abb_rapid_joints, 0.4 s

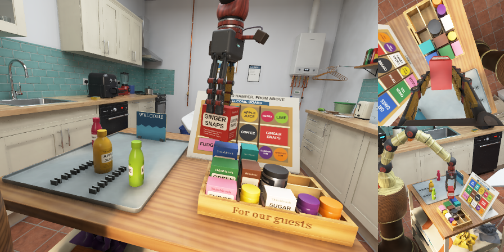R joints 34 21 24 88 1 47 -102, 534 -332 239, 0 1 -100, -93 38 1, 56. Torso joints 361. Base. Camera 39 -360 288, 95 22 -22, 24 -97 7
MoveAbsJ [33.8,21.2,23.8,87.8,1.0,47.5,-102.3], vmax, fine, tool0;
g_MoveTo 56.2;
Set_torso [361.5];
Set_base [0.0,0.0,0.0];

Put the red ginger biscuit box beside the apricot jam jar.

MoveAbsJ [42.0,27.5,21.4,79.9,0.4,51.0,-120.3], vmax, fine, tool0;
g_MoveTo 50.4;
Set_base [0.1,-0.1,0.0];
